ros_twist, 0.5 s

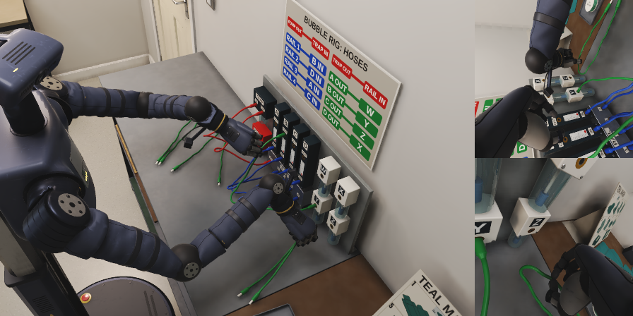R 666 -252 96, 0 0 -100, 60 -80 0, 0, tips 17 37 107, 19 52 108, 7 45 63, -10 43 56, -22 42 51. L 611 -22 286, 72 15 -68, -21 98 0, 11, tips 15 -28 124, 15 -66 125, 6 -43 74, -10 -40 66, -21 -39 59. Base. Camera 230 -844 1157, 26 66 -71, 93 -36 0

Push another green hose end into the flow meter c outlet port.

right_twist: {linear: {x: -0.055, y: 0.017, z: 0.151}, angular: {x: 0.00, y: -0.01, z: 0.32}}
right_gripper: {position: 0.000}
right_thumb: {thumb_x: 0.000, thumb_y: 0.000, thumb_z: 0.000}
right_index: {index_x: 0.000, index_y: 0.000, index_z: 0.000}
right_middle: {middle_x: 0.000, middle_y: 0.000, middle_z: 0.000}
right_ring: {ring_x: 0.000, ring_y: 0.000, ring_z: 0.000}
right_little: {little_x: 0.000, little_y: 0.000, little_z: 0.000}
left_twist: {linear: {x: 0.000, y: 0.000, z: 0.000}, angular: {x: 0.00, y: 0.00, z: 0.00}}
left_gripper: {position: 0.011}
left_thumb: {thumb_x: 0.000, thumb_y: 0.000, thumb_z: 0.000}
left_index: {index_x: 0.000, index_y: 0.000, index_z: 0.000}
left_middle: {middle_x: 0.000, middle_y: 0.000, middle_z: 0.000}
left_ring: {ring_x: 0.000, ring_y: 0.000, ring_z: 0.000}
left_little: {little_x: 0.000, little_y: 0.000, little_z: 0.000}
cmd_vel: {linear: {x: 0.000, y: 0.000}, angular: {z: 0.000}}
